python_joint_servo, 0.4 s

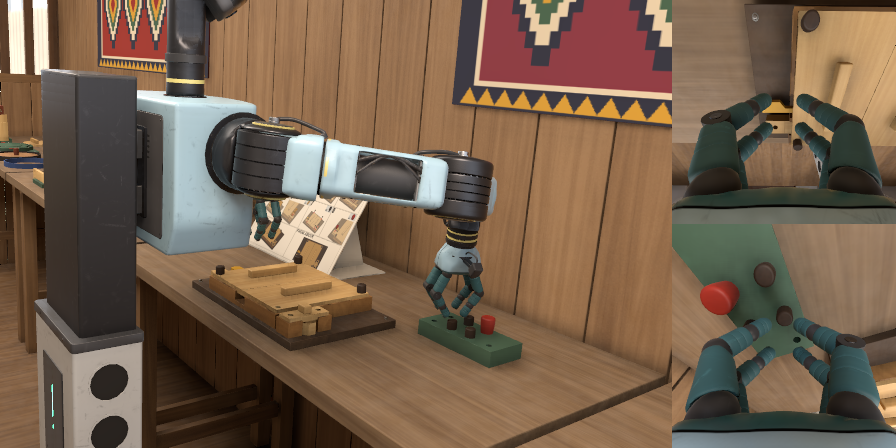R joints 85 36 -99 80 -90 72 66, 548 -164 871, 4 10 -99, -92 38 0, 21, tips 19 -20 130, 19 17 130, -19 18 129, -19 -18 130. L joints 90 79 -96 126 -93 85 -43, 381 299 934, 0 0 -100, 0 -100 0, 25, tips 18 20 131, 19 -21 131, -19 -21 131, -19 21 131. Torso joints 695. Base. Camera -428 -1058 1313, 59 78 -22, 80 -59 6
right.servo_j([1.476, 0.629, -1.719, 1.399, -1.567, 1.259, 1.159])
right.gripper.move(0.021)
right.move_thumb(0.019, -0.020, 0.130)
right.move_index(0.019, 0.017, 0.130)
right.move_middle(-0.019, 0.018, 0.129)
right.move_ring(-0.019, -0.018, 0.130)
left.servo_j([1.579, 1.377, -1.676, 2.192, -1.629, 1.491, -0.755])
left.gripper.move(0.025)
left.move_thumb(0.018, 0.020, 0.131)
left.move_index(0.019, -0.021, 0.131)
left.move_middle(-0.019, -0.021, 0.131)
left.move_ring(-0.019, 0.021, 0.131)
torso.move(0.695)
base.move(0.000, 0.000, 0.000)

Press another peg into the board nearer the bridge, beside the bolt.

right.servo_j([1.449, 0.618, -1.729, 1.380, -1.583, 1.231, 1.155])
right.gripper.move(0.029)
right.move_thumb(0.019, -0.022, 0.131)
right.move_index(0.019, 0.023, 0.131)
right.move_middle(-0.019, 0.022, 0.130)
right.move_ring(-0.019, -0.023, 0.131)
left.move_thumb(0.018, 0.021, 0.131)
left.move_index(0.019, -0.020, 0.131)
left.move_middle(-0.019, -0.020, 0.131)
